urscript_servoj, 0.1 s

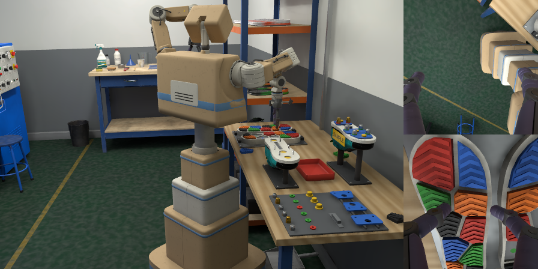R joints 102 -1 -119 69 -65 20 -62, 447 -97 66, 0 0 -100, -71 -71 0, 54, tips 0 -36 146, 0 35 146. L joints -3 147 30 108 -83 59 -138, 286 373 385, 0 0 -100, 0 -100 0, 126, tips 0 75 146, 0 -74 147. Torso joints 486. Base. Camera -1219 -1316 649, 64 70 -30, 73 -68 -2
servoj([1.7748, -0.0259, -2.0834, 1.2065, -1.1351, 0.3453, -1.0897]) # right
rq_move(145) # right
set_thumb([0.000, -0.036, 0.146]) # right
set_index([0.000, 0.035, 0.146]) # right
servoj([-0.0593, 2.5590, 0.5321, 1.8901, -1.4421, 1.0242, -2.4166]) # left
rq_move(0) # left
set_thumb([0.000, 0.075, 0.146]) # left
set_index([0.000, -0.074, 0.147]) # left
set_torso([0.486])
set_base([0.000, 0.000, 0.0000])

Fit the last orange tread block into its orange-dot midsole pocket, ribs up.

rq_move(156) # right
set_thumb([0.000, -0.030, 0.146]) # right
set_index([0.000, 0.029, 0.146]) # right
servoj([-0.0593, 2.5584, 0.5309, 1.8897, -1.4422, 1.0238, -2.4181]) # left
set_base([0.000, 0.000, 0.0003])
